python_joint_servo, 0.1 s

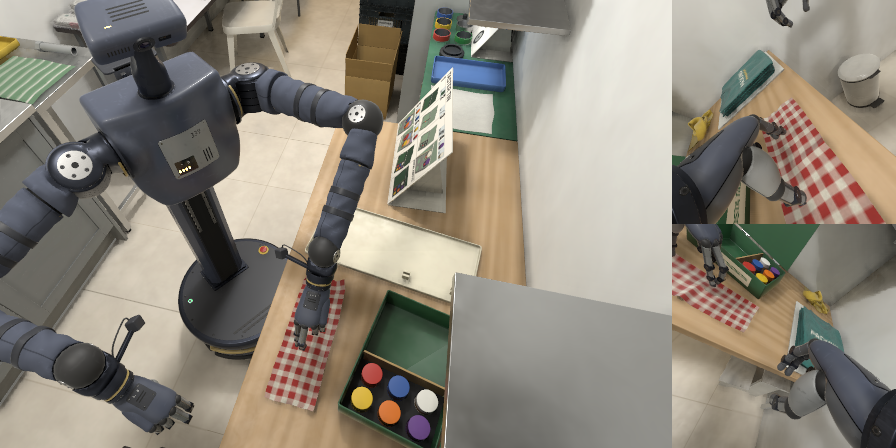R joints 53 75 -59 107 75 -51 7, 526 -343 135, 1 0 -100, 91 42 1, 35, tips 15 22 125, 23 72 125, 6 72 126, -10 40 66, -21 39 60. L joints 97 19 -126 90 86 -20 17, 551 -11 67, 0 0 -100, -51 86 0, 90, tips 15 6 124, 23 -99 126, 6 -100 125, -10 -40 66, -21 -39 60. Torso joints 700. Base. Camera 874 -206 1002, -44 40 -81, 67 74 0
right.servo_j([0.920, 1.305, -1.030, 1.871, 1.316, -0.882, 0.122])
right.gripper.move(0.035)
right.move_thumb(0.015, 0.022, 0.125)
right.move_index(0.023, 0.072, 0.125)
right.move_middle(0.006, 0.072, 0.126)
right.move_ring(-0.010, 0.040, 0.066)
right.move_little(-0.021, 0.039, 0.060)
left.servo_j([1.700, 0.331, -2.199, 1.569, 1.506, -0.352, 0.291])
left.gripper.move(0.090)
left.move_thumb(0.015, 0.006, 0.124)
left.move_index(0.023, -0.099, 0.126)
left.move_middle(0.006, -0.100, 0.125)
left.move_ring(-0.010, -0.040, 0.066)
left.move_little(-0.021, -0.039, 0.060)
torso.move(0.700)
base.move(0.000, 0.000, 0.000)

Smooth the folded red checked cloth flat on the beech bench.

right.servo_j([0.918, 1.305, -1.031, 1.870, 1.315, -0.880, 0.122])
right.move_index(0.024, 0.072, 0.125)
left.servo_j([1.683, 0.332, -2.195, 1.563, 1.480, -0.352, 0.309])
left.gripper.move(0.091)
left.move_thumb(0.015, 0.007, 0.124)
left.move_index(0.024, -0.103, 0.125)
torso.move(0.701)
